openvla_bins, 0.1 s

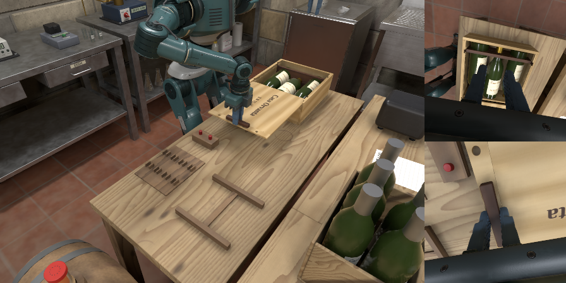R 94 -80 1075, -1 77 64, 62 -49 61, 16. L 459 -592 1308, -1 77 64, 77 42 -49, 26. Base. Camera 1537, 0 -77 -63

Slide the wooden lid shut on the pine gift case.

133 124 133 128 128 128 0 128 128 128 128 128 128 61 128 128 128
